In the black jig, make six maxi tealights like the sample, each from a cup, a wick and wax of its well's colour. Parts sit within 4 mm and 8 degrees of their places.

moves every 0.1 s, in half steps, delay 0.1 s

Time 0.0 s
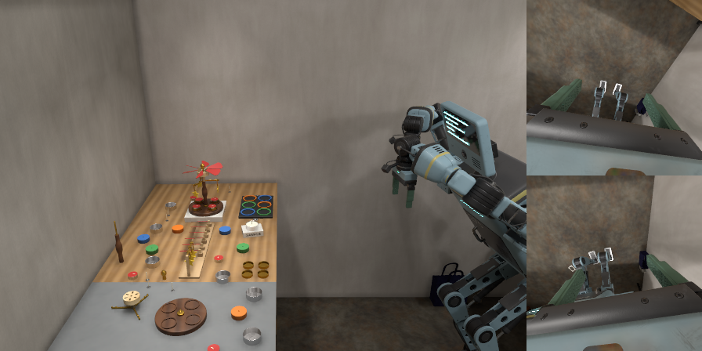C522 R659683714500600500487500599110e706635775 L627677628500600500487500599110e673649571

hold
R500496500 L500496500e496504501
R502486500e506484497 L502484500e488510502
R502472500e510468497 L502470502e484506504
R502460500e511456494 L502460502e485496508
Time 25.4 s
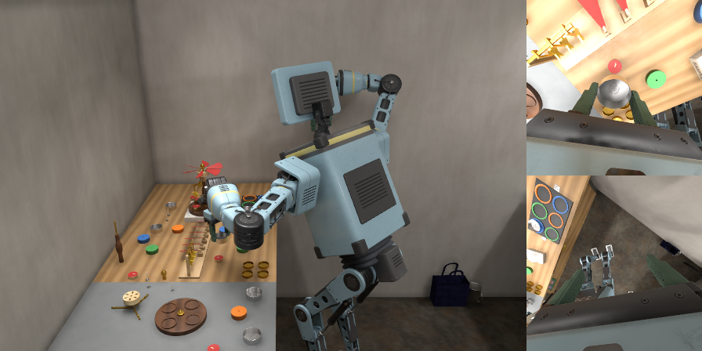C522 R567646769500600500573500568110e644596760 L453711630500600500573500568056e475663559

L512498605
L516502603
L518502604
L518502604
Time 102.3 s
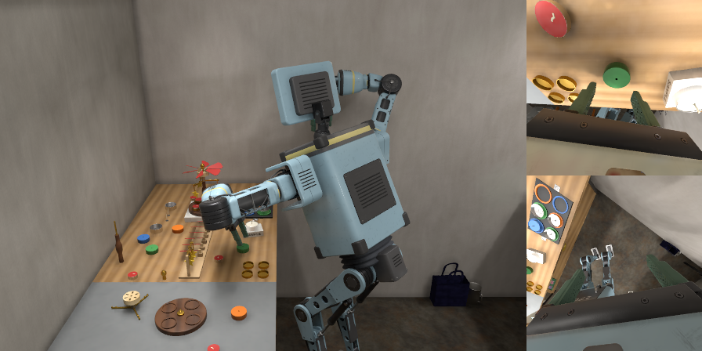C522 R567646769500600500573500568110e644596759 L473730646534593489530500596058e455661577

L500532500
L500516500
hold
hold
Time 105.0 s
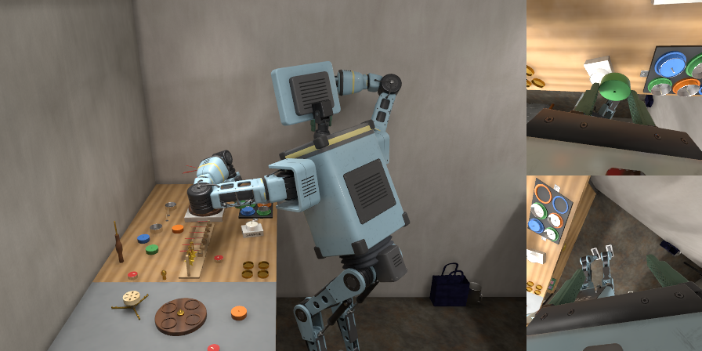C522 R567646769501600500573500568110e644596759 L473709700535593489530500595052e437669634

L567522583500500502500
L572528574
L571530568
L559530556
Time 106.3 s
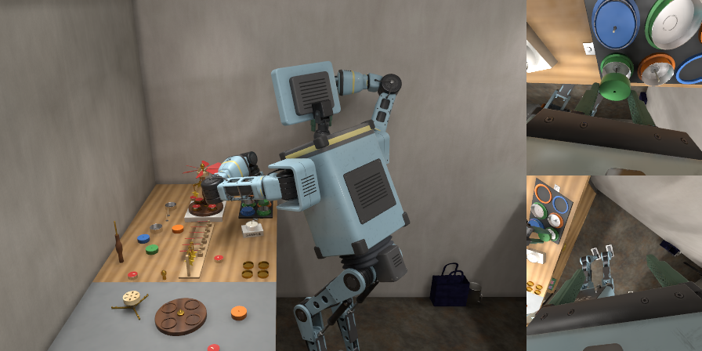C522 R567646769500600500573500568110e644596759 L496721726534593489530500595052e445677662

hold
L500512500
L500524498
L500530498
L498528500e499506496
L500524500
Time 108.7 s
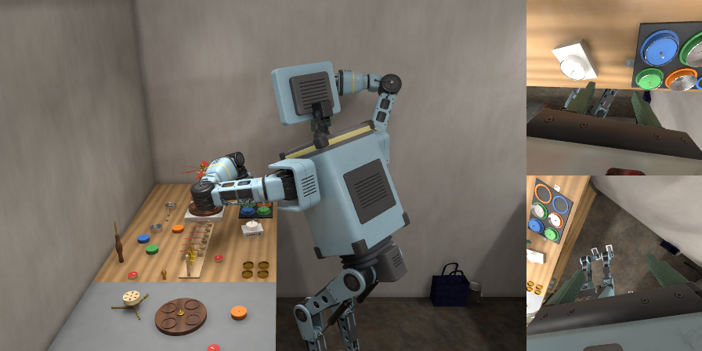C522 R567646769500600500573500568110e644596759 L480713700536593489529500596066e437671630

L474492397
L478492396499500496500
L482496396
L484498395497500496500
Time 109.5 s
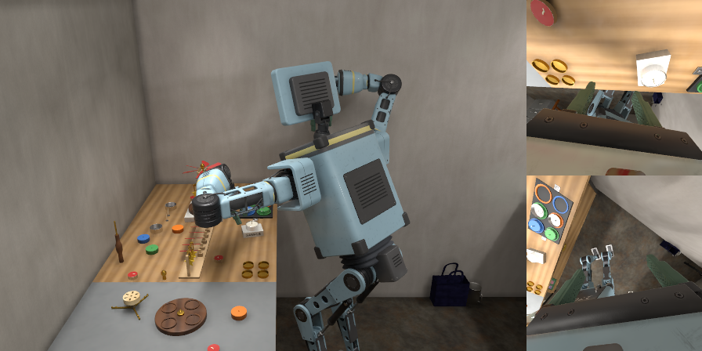C522 R567646769500600500573500568110e644596759 L472711654539591488530500595066e452661581

L494504394499500496500
L496504395
L498506393498500498500e592462425
L500506393497500496500e593468435
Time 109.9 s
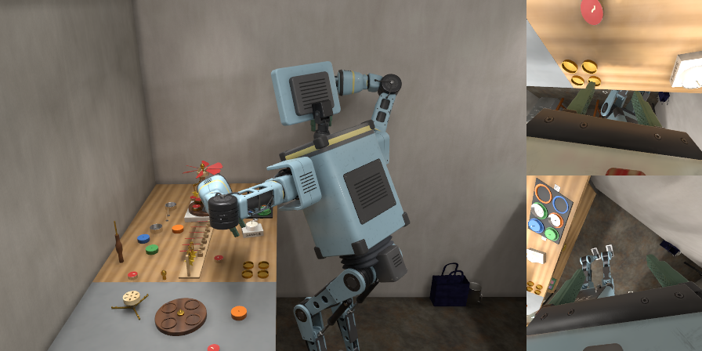C522 R567646769500600500573500568110e644596759 L471712631542590488530499595066e471652562

L500506393e593468447
L500508393498500498500e593466457
L500510395498500498500e588470466
L502508392497500496500e581476475
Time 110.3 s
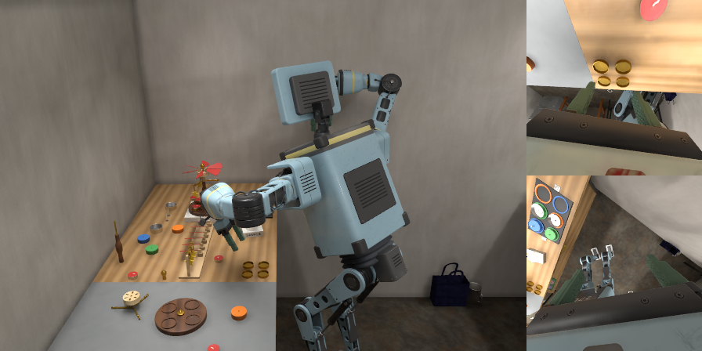C522 R567646769501600500573500568110e644596760 L471714607543589487530500596066e492645552

L502508392e576478480
L502510394498500498500e567480488
L504510396498500498500e561486491
L504510396497502496500
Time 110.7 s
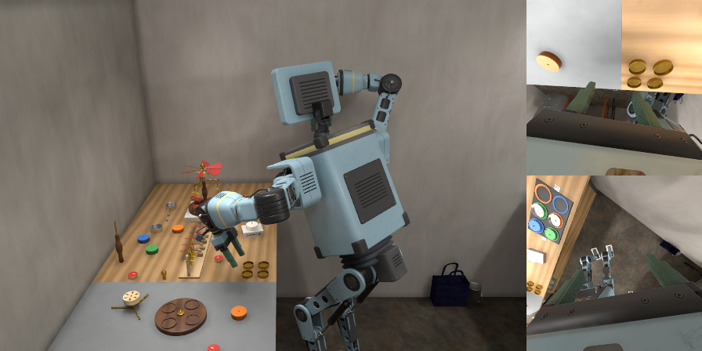C522 R567646769500600500573500568110e644596760 L472716584546588486529500596066e508641549

L504510394
L504512394500500498500
L506514396500500498500e530500497
L505516402e522508497
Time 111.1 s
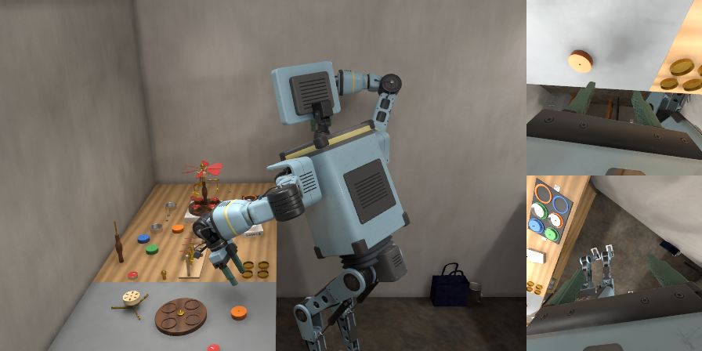C522 R567646769500600500573500568110e644596759 L473719561547587486529499596066e516639549

L505522424
L502526445
L500526472
L498522490498500500500
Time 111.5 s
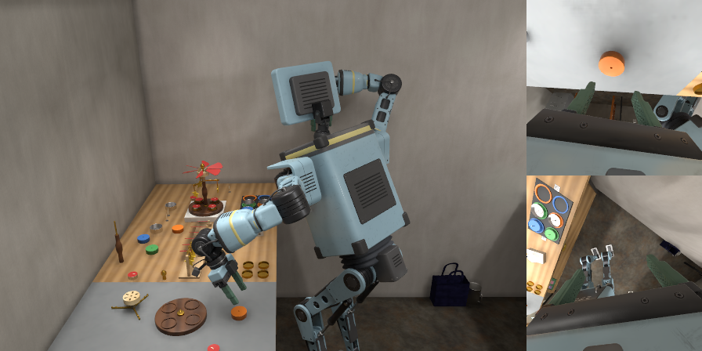C522 R567646769500600500573500568110e644596759 L474723545548587486529499596066e517641548

L498514498
L498506500
L500502502
hold
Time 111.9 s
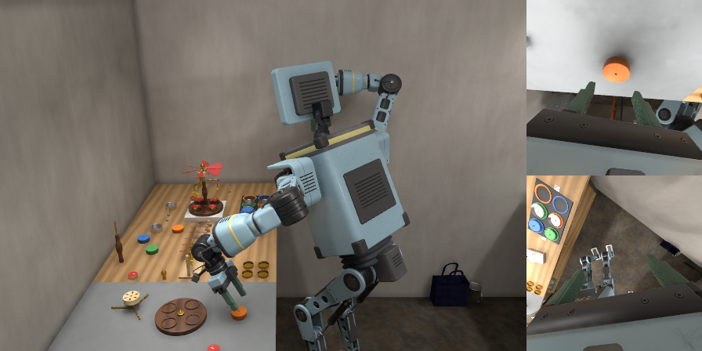C522 R567646769500600500573500568110e644596759 L474726545548587485529500596066e516641548

hold
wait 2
L500512498500500500497
L498524498
L498536498500500500497
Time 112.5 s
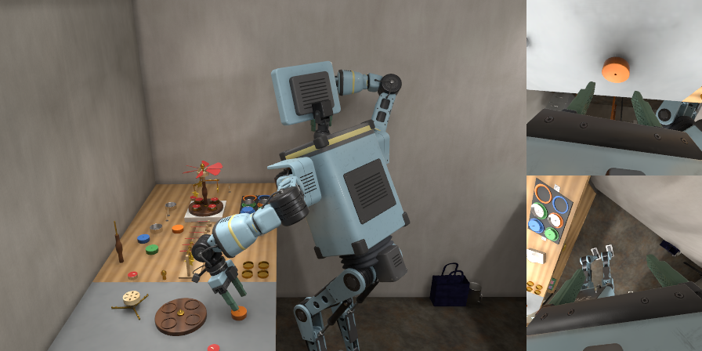C522 R567646769500600500573500568110e644596759 L474728545548587485529500596063e515642548

L498542498e487526496
L498532498
L500516500
L500506500
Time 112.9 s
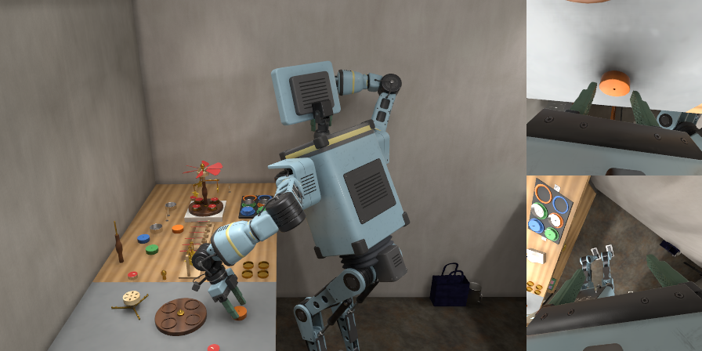C522 R567646769500600500573500568110e644596759 L474735544548587485529500596061e513646547

hold
hold
L500500500500500500497
hold
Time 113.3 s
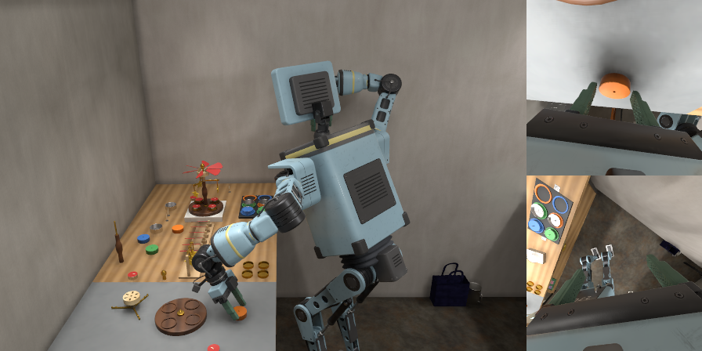C522 R567646769500600500573500568110e644596759 L474736544548587485529500596058e512646547

L500498500500500500497
hold
L500500500500500500497
hold
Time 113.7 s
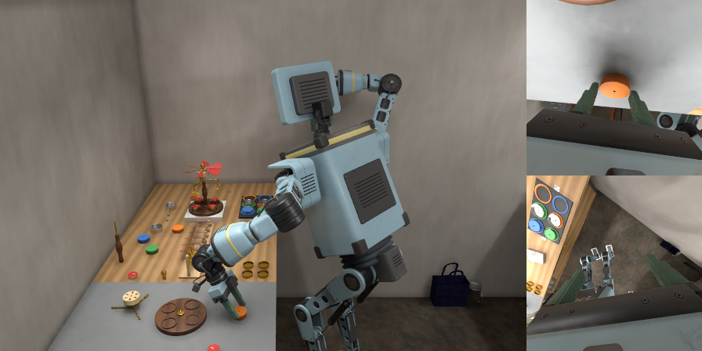C522 R567646769500600500573500568110e644596759 L474735544548587485529500596052e512646547

L500500500500500500497
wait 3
L500488500
L500470502
L502444512
L502424526e523470505
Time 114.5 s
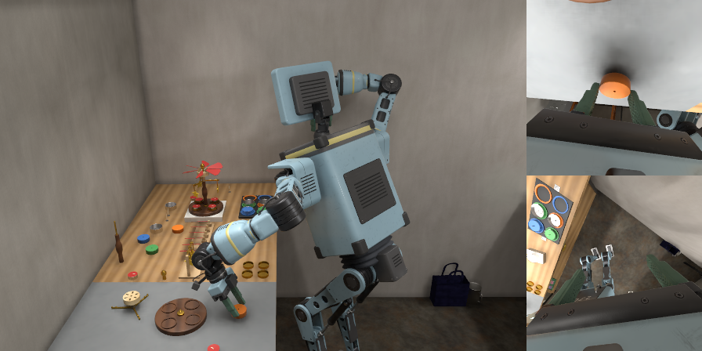C522 R567646769500600500573500568110e644596759 L474731545548587485529500596052e514643548

L502426554500502500500
L504440578500504500500
L505454596500506498500
L504468603500506498500e480494503
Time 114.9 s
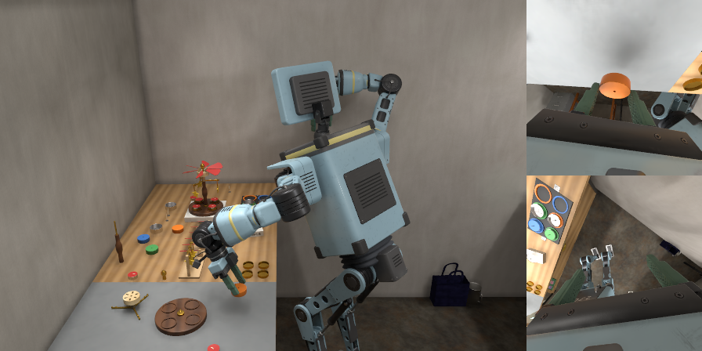C522 R567646769500600500573500568110e644596759 L474716558547587484532501595052e516637549

L504476607502506500500e472504502
L504476607502508500500e462506502
L506476604502508500500e450506506
L504478607500508500500
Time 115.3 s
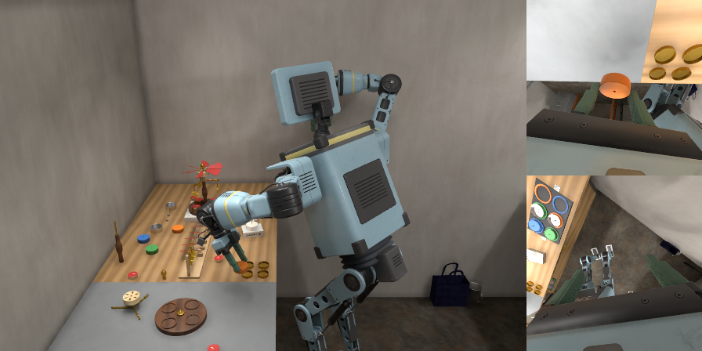C522 R567646769500600500573500568110e644596759 L475710581546587481537501593052e508638550

L504480607500508500500e422492520
L506480606502508498500e413496526
L506480606502508498500e405518529
L505480609502508500500e395534538
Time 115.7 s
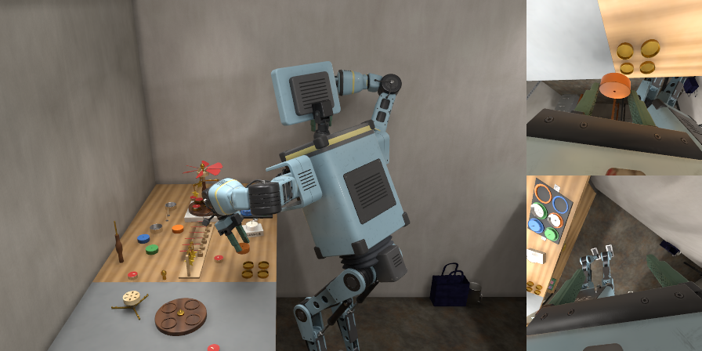C522 R567646769500600500573500568110e644596759 L477705604545587478543501590052e489639555

L504484607502508500500e390548547
L506484606500508500500e384560562
L508484606500508500500e385570578
L509484608502508498500
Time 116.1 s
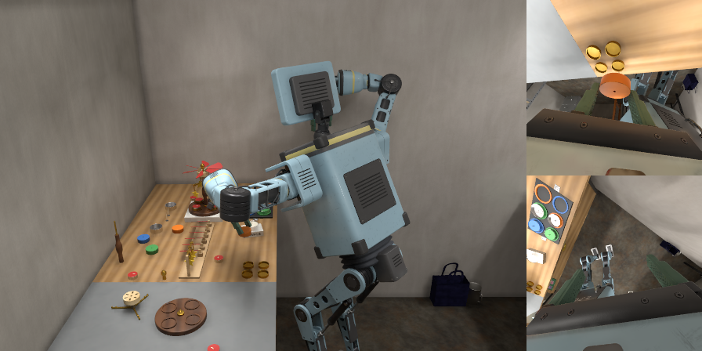C522 R567646769501600500573500568110e644596759 L478701628543587475549501587052e464651568

L509486608502508498500
L509488608500508500500e412572625
L509490608500508500500e428558635
L511492610500508500500e444544638
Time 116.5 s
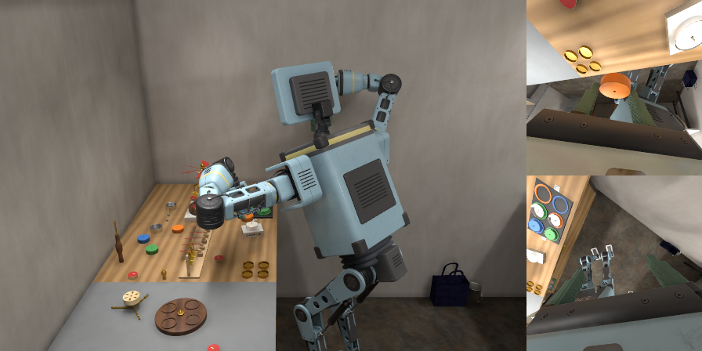C522 R567646769500600500573500568110e644596759 L479698651542587472555500584052e444667595

L512492607500508500500e460520632
L511494608502510500500e470490622
L512498605502510500500e482472618
L512500605502508500500e490460609
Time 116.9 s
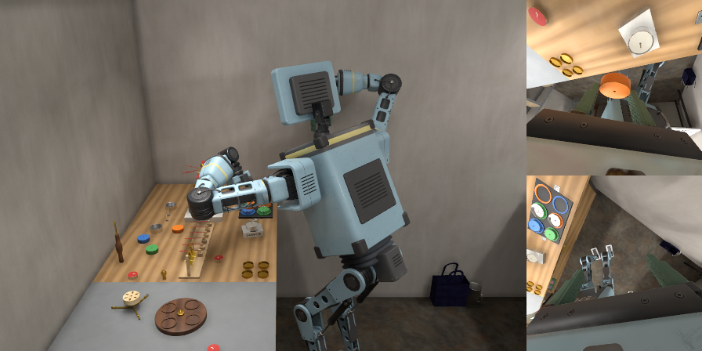C522 R567646769501600500573500568110e644596759 L482697675540586469560500580052e437667623

L512502607502508500500e501462611
L514506607500508500500e509470612
L514510607502508500500e516474607
L516516605502508502500e524490604
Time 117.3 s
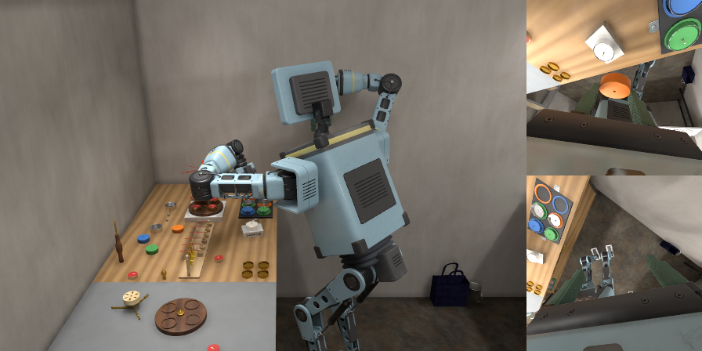C522 R567646769501600500573500568110e644596759 L485697698538586466565501576052e439660648

L518520602502508502500e532502600
L520528602502510500500e540496599
L521540598502508500500e545494592
L524546593502508500500e550506587
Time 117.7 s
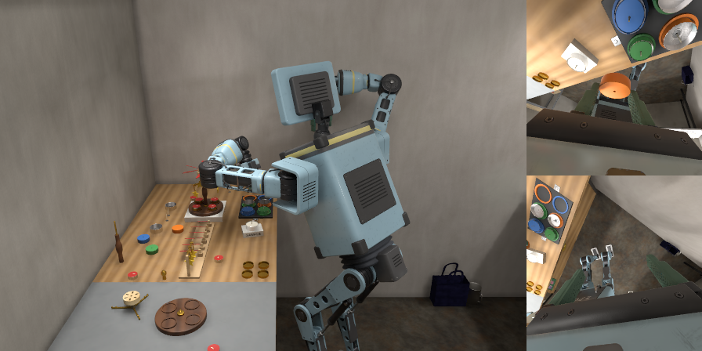C522 R567646769500600500573500568110e644596759 L489702721535586464570501571052e447659670

L526554589e553520581
L525558581502504500500
L520554566
L516546548502502500500
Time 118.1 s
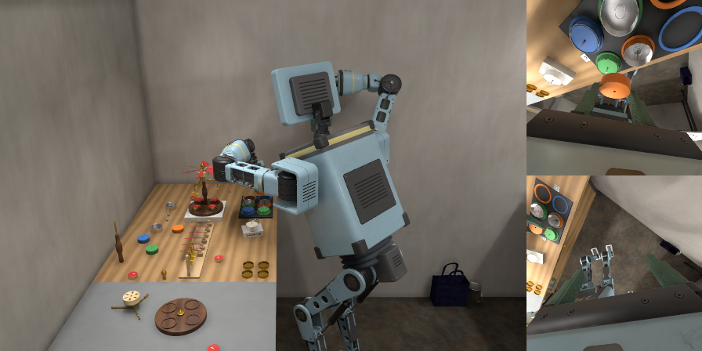C522 R567646769500600500573500568110e644596759 L495713740534586463573501568052e459663686

L508536525
L503526510
L499514504
L500508502
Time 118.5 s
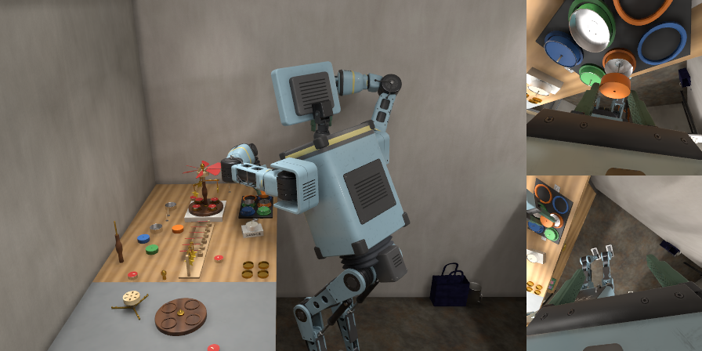C522 R567646769500600500573500568110e644596759 L496720745534587463573500568052e463667690

L500504500
hold
hold
hold
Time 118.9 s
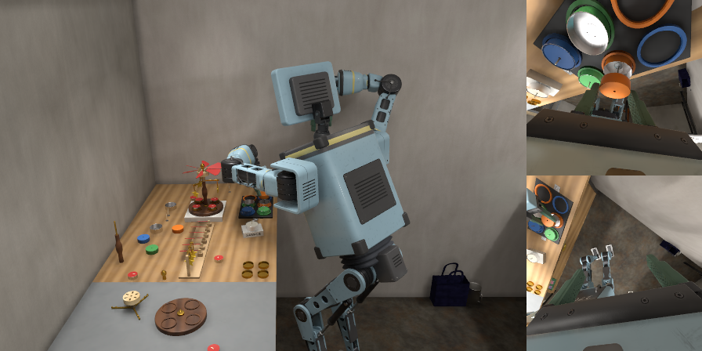C522 R567646769500600500573500568110e644596759 L496721745534587463573500568052e462667689

hold
L502512500
L504526499
L504530499
L502528500
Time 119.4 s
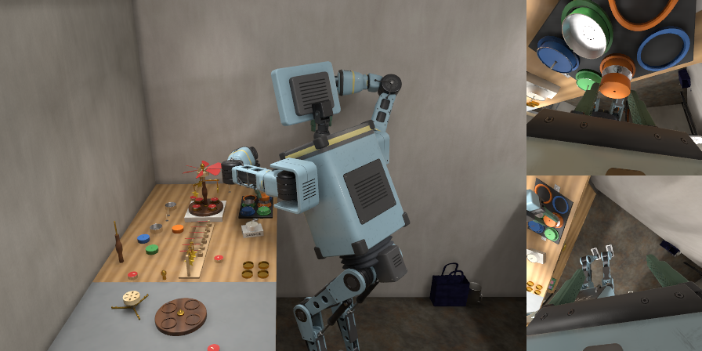C522 R567646769500600500573500568110e644596759 L497725745534587463573500568052e463669690

L500526498
L500522500
L500512500
L500506500500500500510
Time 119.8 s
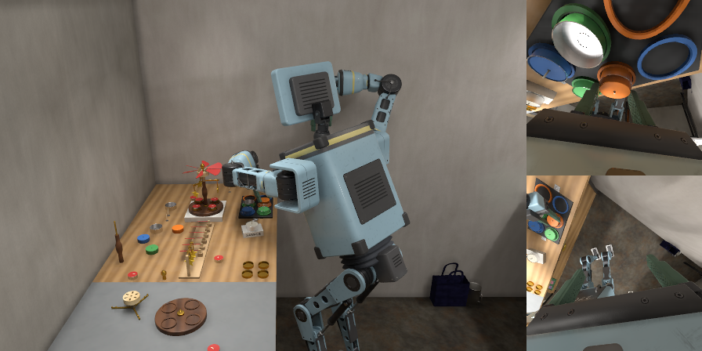C522 R567646769500600500573500568110e644596759 L497730745534587463573500568052e463672690

hold
hold
hold
hold
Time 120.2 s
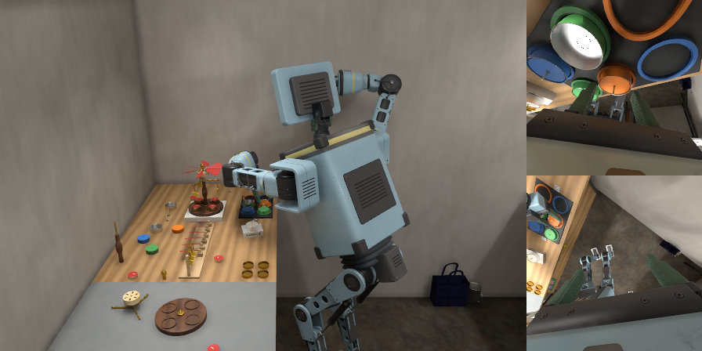C522 R567646769500600500573500568110e644596759 L497730745534587463573500568062e463672690

hold
L500486500e498486500
L500470500e496476501
L500444500
L500418500
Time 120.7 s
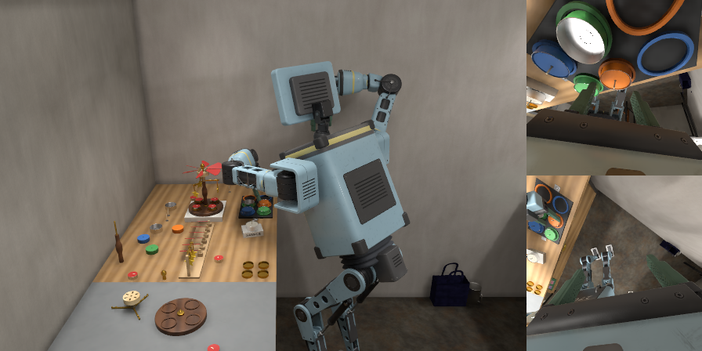C522 R567646769500600500573500568110e644596759 L497723745534587463573500568062e463668689

L500402500
L500396500
L500394500e502438502
L500394502e509422503
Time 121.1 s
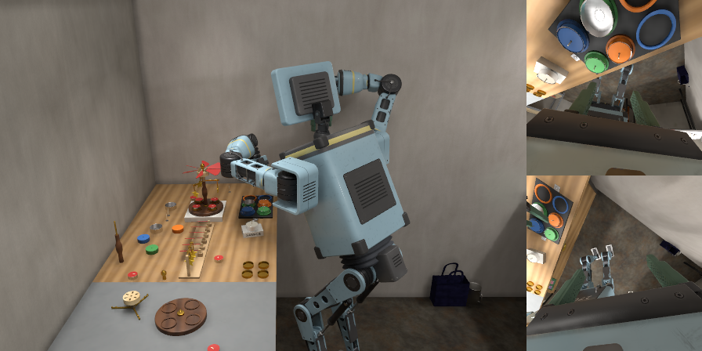C522 R567646769500600500573500568110e644596759 L497701744534587463573500568062e462656689

L500400502e512420500
L500412500e512430500
L502436500e512454498
L502462500e508476501
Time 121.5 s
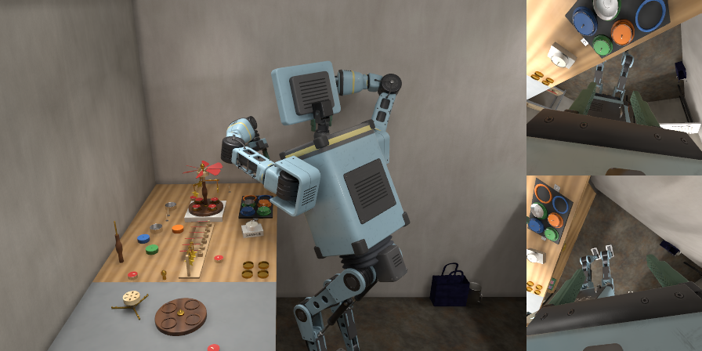C522 R567646769500600500573500568110e644595759 L497682745534587463573500568062e464642689

L500484500
L498494500
hold
hold
B504501500
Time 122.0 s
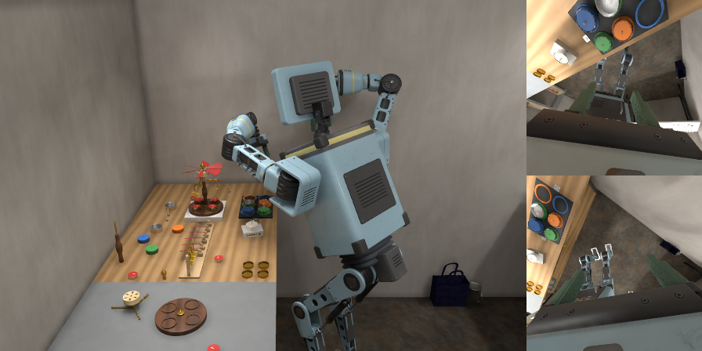C522 R567646769500600500573500568110e644596759 L497680744534587463574500568062e465640689

B516505499
B531510497
B541513496
B543513496
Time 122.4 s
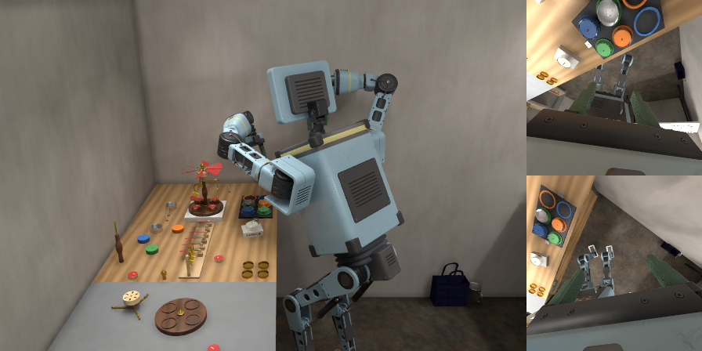C522 R558646775500600500574500568110e634596765 L487680751533587463574500567062e455640696

B535511497
B520506498
hold
hold
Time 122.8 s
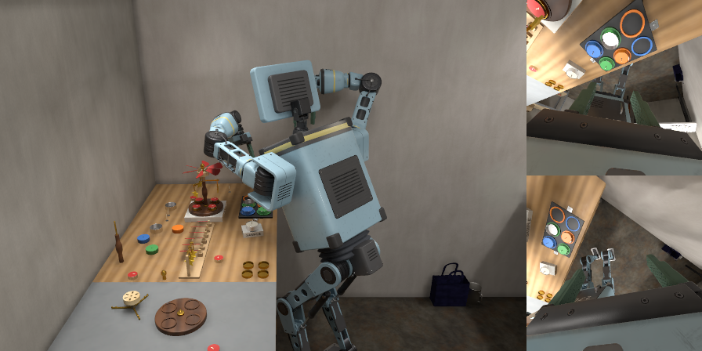C522 R548646781501600500574500567110e625596770 L477680757534586463574500567062e446641702

hold
hold
hold
hold
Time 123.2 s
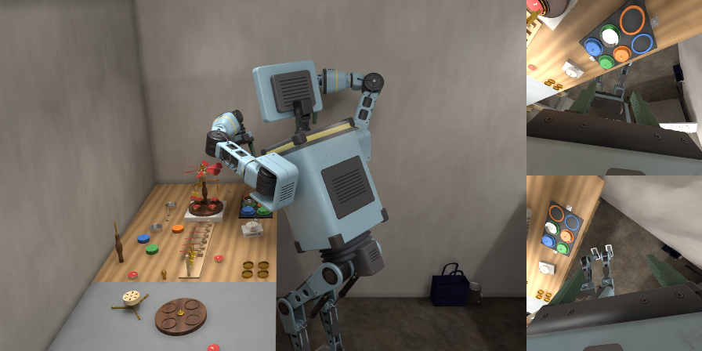C522 R549646780501600500574500567110e626596770 L479680757533587463574500567062e446640702

hold
hold
hold
hold
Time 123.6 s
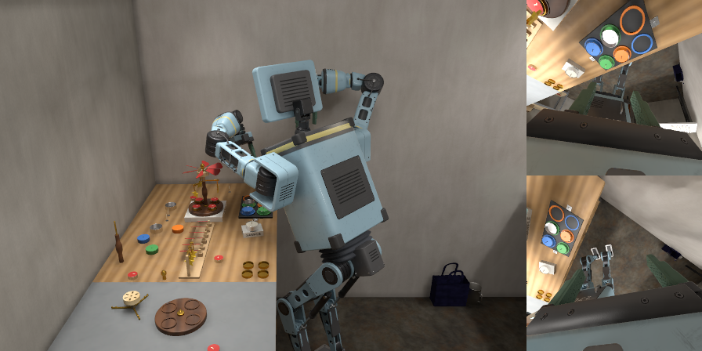C522 R549646780500600500574500567110e626596770 L479680757533587463574500567062e446640702

Le502492500
Le506478499
Le510466498
Le512464498
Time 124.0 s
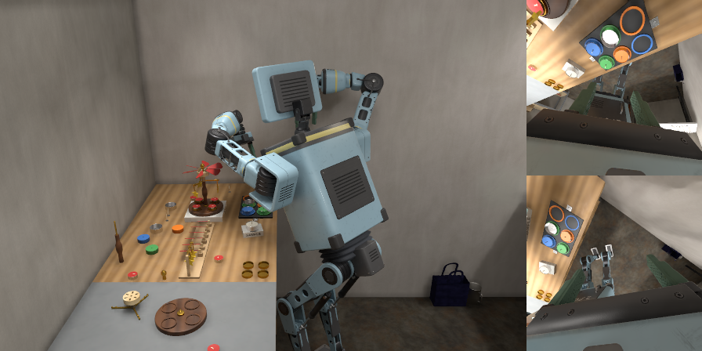C522 R549646780500600500574500567110e626596770 L479680757533587463574500567062e447636701

Le512468498
Le514468496
hold
hold
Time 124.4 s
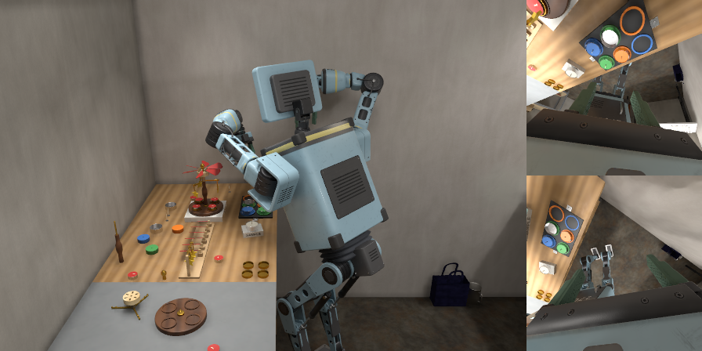C522 R549646780500600500574500567110e626596770 L479680757533587463574500567062e450630701

hold
L498500498
L496500486
L493502471
L487502443502500500500e460476448
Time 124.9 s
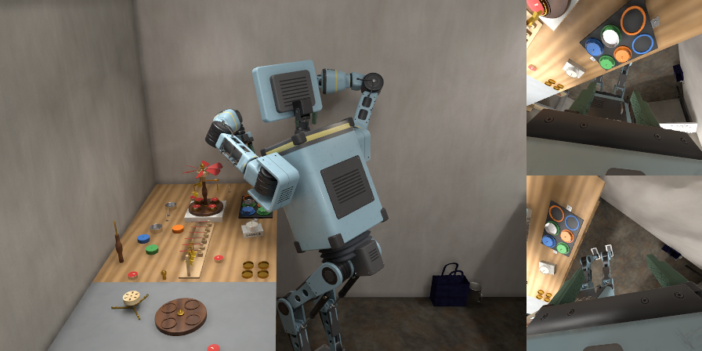C522 R549646780500600500574500567110e626596770 L478680755533587463574500567062e447629698

L481504418502502502508
L479506400505502503500
L478508394505504503500
L476506394507504505500e452482400
